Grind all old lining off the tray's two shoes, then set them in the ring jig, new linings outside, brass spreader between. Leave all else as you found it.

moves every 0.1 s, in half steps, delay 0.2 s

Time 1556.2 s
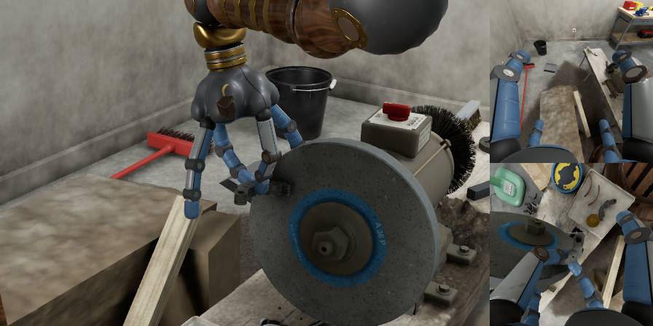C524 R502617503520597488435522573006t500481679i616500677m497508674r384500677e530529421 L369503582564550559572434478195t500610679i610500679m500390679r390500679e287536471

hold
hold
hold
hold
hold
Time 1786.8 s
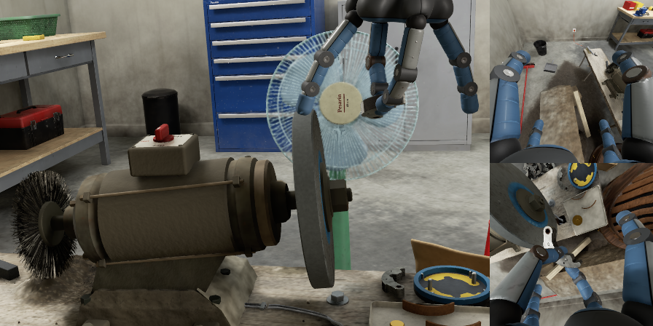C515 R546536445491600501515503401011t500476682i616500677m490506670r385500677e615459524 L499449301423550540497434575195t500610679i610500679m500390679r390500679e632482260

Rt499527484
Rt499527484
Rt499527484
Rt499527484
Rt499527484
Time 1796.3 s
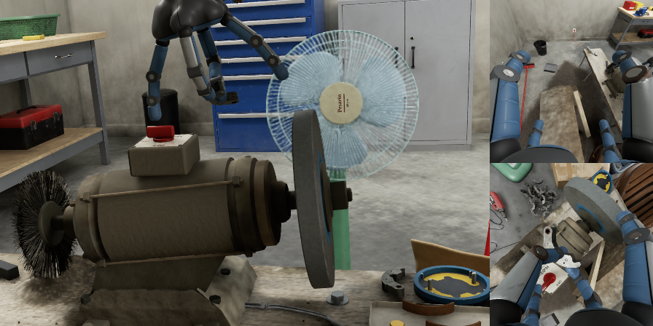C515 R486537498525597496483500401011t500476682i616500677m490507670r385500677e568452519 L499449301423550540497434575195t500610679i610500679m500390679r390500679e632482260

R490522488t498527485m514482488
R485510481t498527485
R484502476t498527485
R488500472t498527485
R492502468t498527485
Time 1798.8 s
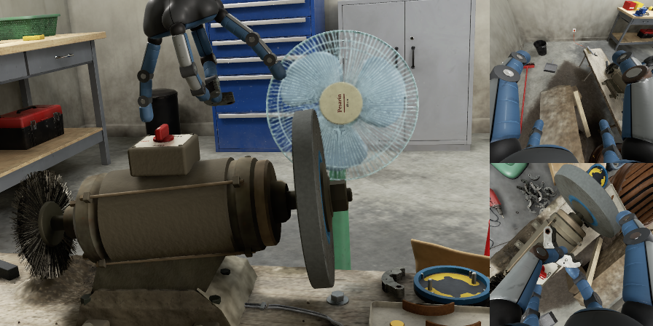C515 R484534487525597496484500401011t500476682i616500677m490507670r385500677e565452516 L499449301423550540497434575195t500610679i610500679m500390679r390500679e632482260

R527498468504500501500t498527485
R567496429510500504500t498527485
R591494407514502505500t498527485
R596494401514502505500t498527485
R595496403513502504500t498527485
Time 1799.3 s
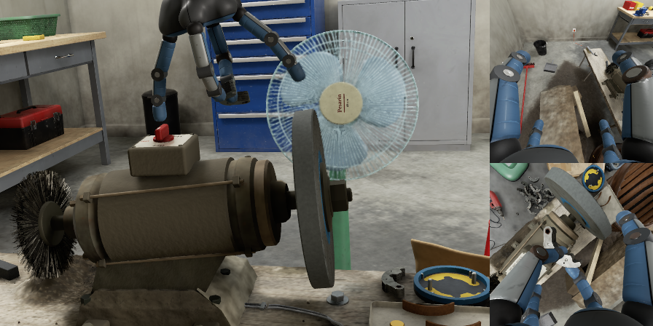C515 R496533475522598501483505402011t500476682i616500677m490507670r385500677e574458516 L499449301423550540497434575195t500610679i610500679m500390679r390500679e632482260

R592498403513502504500t498527485
R589506403513502504500t498527485
R586514403514502502500t498527485
R567544415517504500500t498527485
R536580430521504498500t498527485
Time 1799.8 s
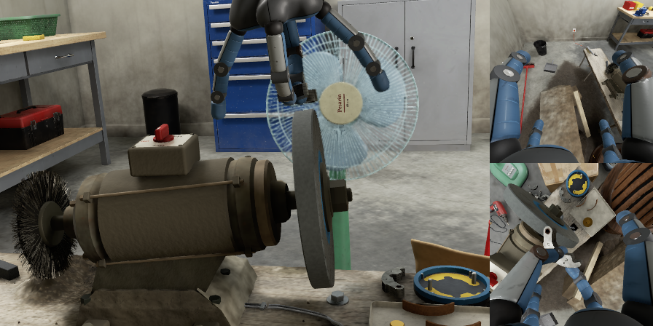C515 R521533450516598514480517403011t500476682i616500677m490507670r385500677e584468511 L499449301423550540497434575195t500610679i610500679m500390679r390500679e632482260

R515602443523504497500t498527485
R508606447523504497500t498527485
R507602452521504498500t498527485
R507596455520504499500t498527485
R505574463514502500500t498527485e497528442
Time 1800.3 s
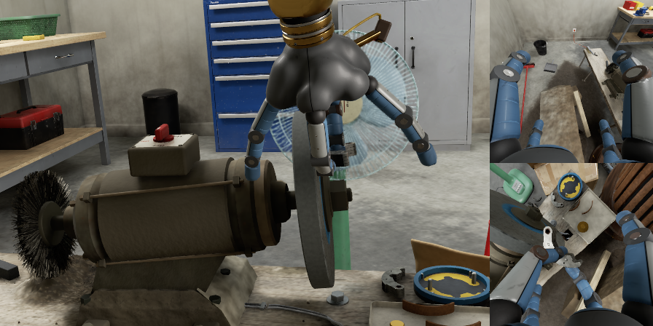C515 R528559435519593532476536410011t500476682i616500677m490507670r385500677e576479492 L499449301423550540496434575195t500610679i610500679m500390679r390500679e632482260

R502538480507500501500t498527485e506516473
R498510496501500501500t498526485
Rt498526485
R497500497t498527485
Rt498527485
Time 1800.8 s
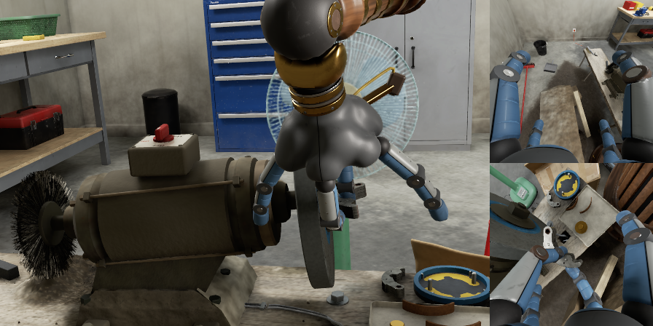C515 R528568431520590538475542413011t500476682i616500677m490507670r385500677e576484483 L499449301423550540497434575195t500610679i610500679m500390679r390500679e632482260

Rt498527485
Rt498526485
Rt498526485
Rt498526485
R498506514501502501500t498527485e523504511
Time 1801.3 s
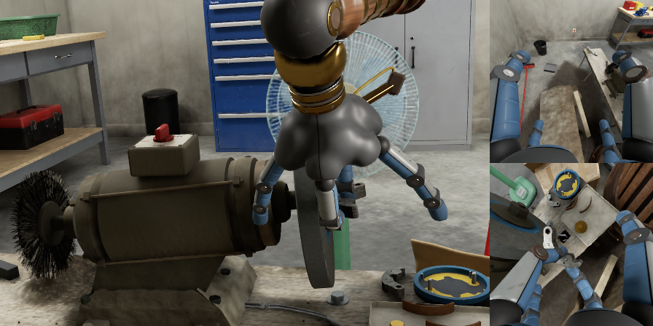C515 R528568431520590538475542413011t500476682i616500677m490507670r385500677e576484483 L499449301423550540497434575195t500610679i610500679m500390679r390500679e632482260

R494512538501504501500t498527485e543508516
R494516553501506501500t498526485
R494518553500506503500t498526485
R494516544500504503500t498526485
R495510531t498527485
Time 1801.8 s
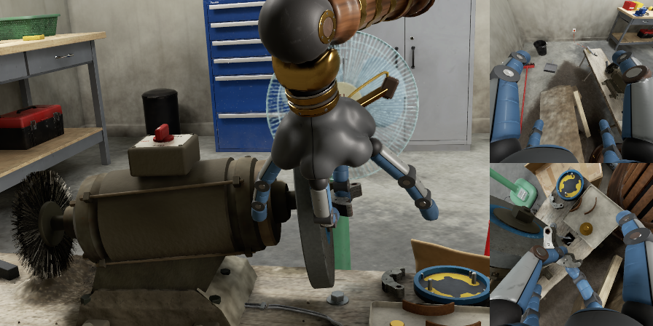C515 R528571441519591537471542414011t500476682i616500677m490507670r385500677e582484487 L500449301423550540497434575195t500610679i610500679m500390679r390500679e632482260

R498506517t498527485
Rt498526485
Rt498526485
Rt498526485
R499500499501502499500t499526485
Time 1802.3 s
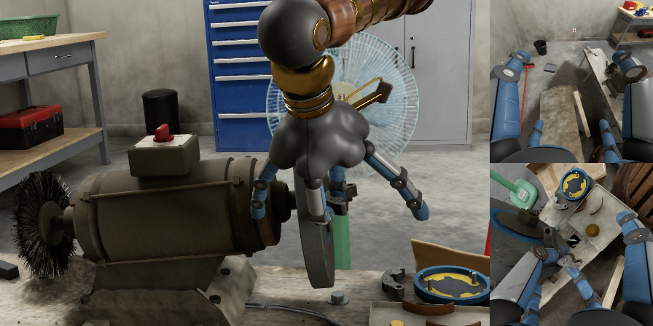C515 R527573445519591537471541414011t500476682i616500677m490507670r385500677e583483489 L499449301423550540497434575195t500610679i610500679m500390679r390500679e632482260

Rt499526485
Rt499526485
Rt499526485
Rt499526485
Rt499526485
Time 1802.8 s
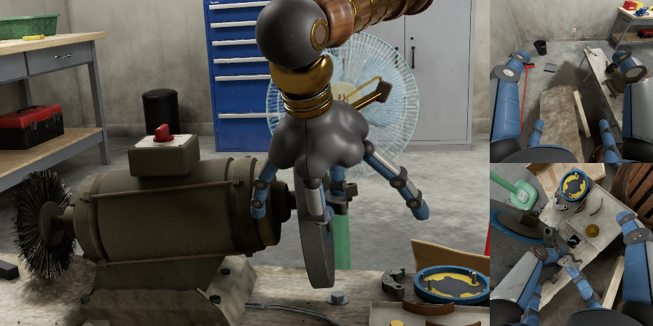C515 R527572445520591537470542414011t500476682i616500677m490507670r385500677e583483489 L499449301423550540497434575195t500610679i610500679m500390679r390500679e632482260

Rt499526485
Rt499526485
Rt499526485
Rt499526485
Rt499526485
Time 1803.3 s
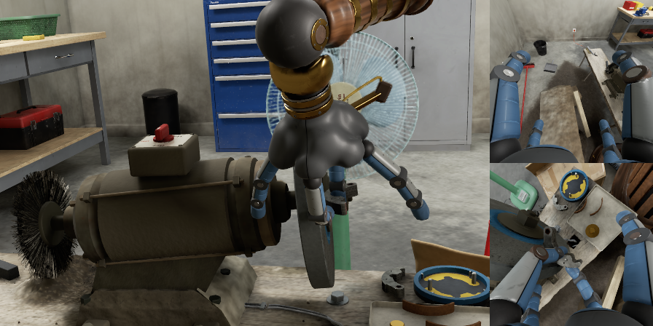C515 R527572445520591537470542414011t500476682i616500677m490507670r385500677e583483489 L499449301423550540497434575195t500610679i610500679m500390679r390500679e632482260

Rt499526485
Rt499526485
Rt499526485
Rt499526485
Rt499526485
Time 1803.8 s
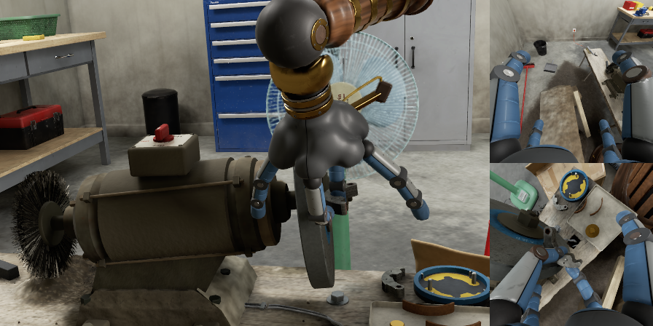C515 R527572445520591537470542414011t500476682i616500677m490507670r385500677e583483489 L499449301423550540497434575195t500610679i610500679m500390679r390500679e632482260

R497502497t499526485
R493502499501500501500t499526485
R489502500t499526485
R489502500t499526485
R493502499t499526485
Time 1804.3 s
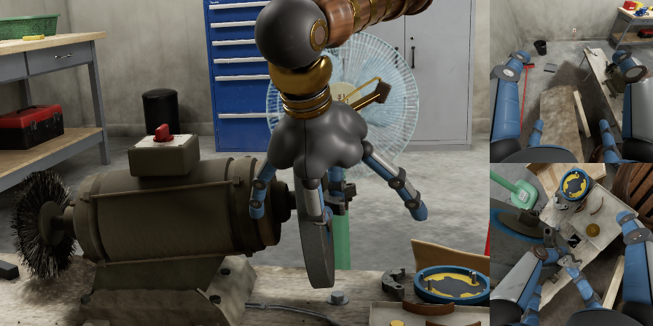C515 R526573446519591538470542414011t500476682i616500677m490507670r385500677e583483489 L499449301423550540497434575195t500610679i610500679m500390679r390500679e632482260

Rt499526485
Rt499526485
Rt499526485
R497502497t499526485
Rt499526485
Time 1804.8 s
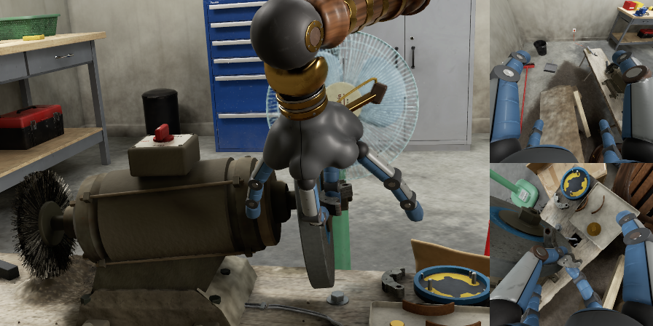C515 R525573446519591538470542414011t500476682i616500677m490507670r385500677e582483489 L499449301423550540497434575195t500610679i610500679m500390679r390500679e632482260

Rt498526485
Rt498526485m513481487
Rt498526485
Rt498526485
Rt498526485
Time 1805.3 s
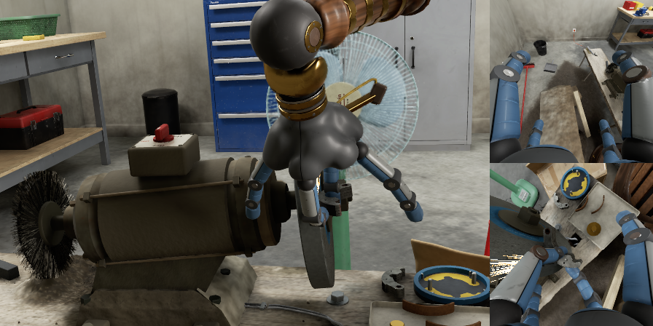C515 R525573446519591538470542414011t500476682i616500677m491507670r385500677e582483488 L499449301423550540497434575195t500610679i610500679m500390679r390500679e632482260

Rt498526485
Rt498526485
Rt498526485
Rt498526485
R496502499t499526485
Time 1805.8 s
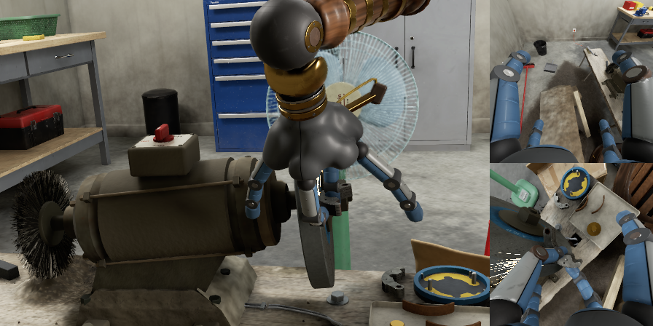C515 R525573446519591538470542414011t500476682i616500677m491507670r385500677e582483488 L499449301423550540497434575195t500610679i610500679m500390679r390500679e632482260

Rt499526485
Rt499527485
R497502497500498500500t499526485
Rt499526485
Rt499526485
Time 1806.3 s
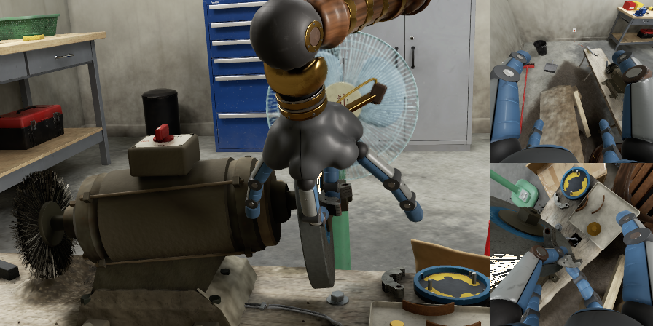C515 R525573446519591538470542414011t500476682i616500677m491507670r385500677e582483488 L500449301423550540497434575195t500610679i610500679m500390679r390500679e632482260

R496500499500500500500t499527485
Rt499526485
Rt499526485
Rt498527485
Rt498526485
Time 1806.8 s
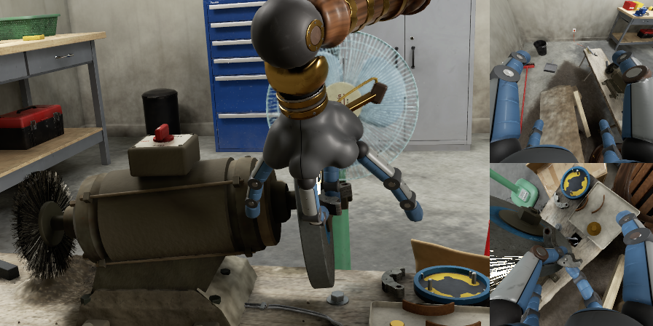C515 R525572446519591538470542414011t500476682i616500677m491506670r385500677e582483489 L500449301423550540497434575195t500610679i610500679m500390679r390500679e632482260

Rt499526485
Rt499526485
Rt499526485
R496504499t499527485
Rt499526485
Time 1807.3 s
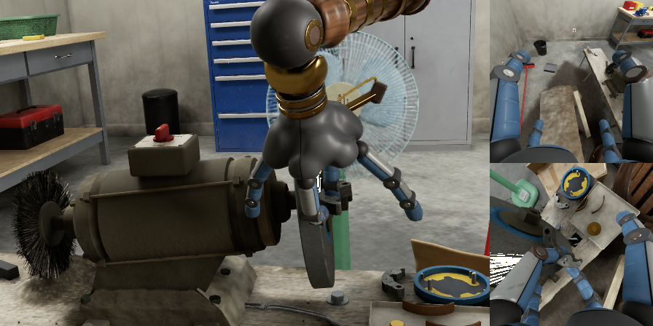C515 R525572446519591538470542415011t500476682i616500677m491506670r385500677e582483488 L500449301423550540497434575195t500610679i610500679m500390679r390500679e632482260

Rt499527485m512482488
Rt499526485
R494502497
hold
hold
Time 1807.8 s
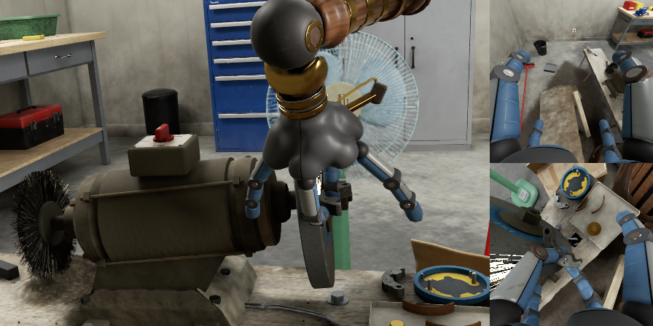C515 R525573446519591537470542414011t500476682i616500677m491507670r385500677e582483489 L500449301423550540497434575195t500610679i610500679m500390679r390500679e632482260

hold
hold
hold
hold
R494502500
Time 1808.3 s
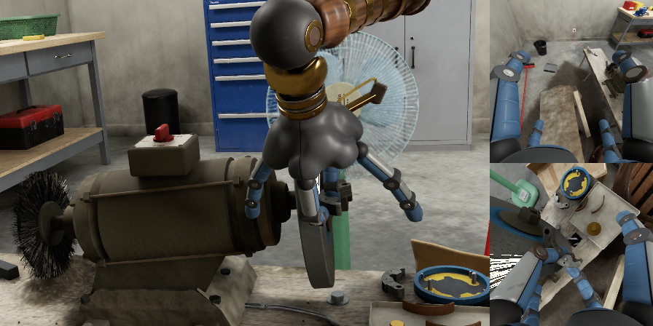C515 R525573446519591538469542414011t500476682i616500677m491506670r385500677e582483488 L500449301423550540497434575195t500610679i610500679m500390679r390500679e632482260

hold
Rt499527485m511482488
Rt500529483m509486492
hold
hold
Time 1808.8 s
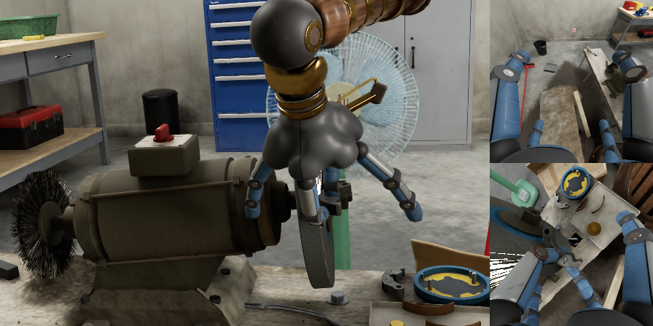C515 R525573446519591537469542415011t500476682i616500677m491507670r385500677e582483488 L500449301423550540497434575195t500610679i610500679m500390679r390500679e632482260

hold
hold
hold
hold
hold
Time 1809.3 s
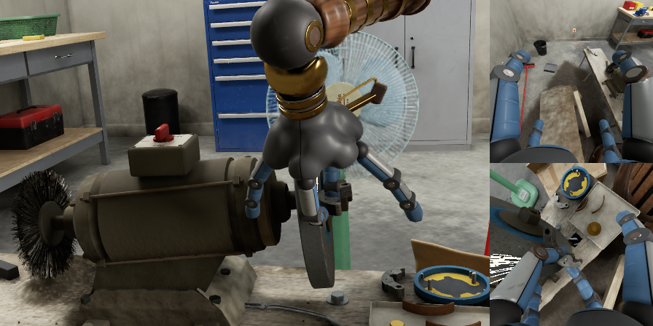C515 R525573446519591537469542414011t500476682i616500677m491507670r385500677e582483489 L500449301423550540497434575195t500610679i610500679m500390679r390500679e632482260

Rt500528483m510485490
hold
hold
hold
R501502496
